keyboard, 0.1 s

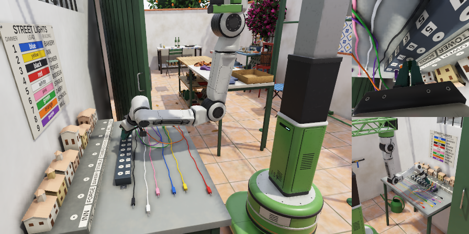R -271 495 974, -48 81 34, -58 0 -81, 11. Base. Camera 562, -1 38 92, 100 3 0

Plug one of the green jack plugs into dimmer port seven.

> f3 x11
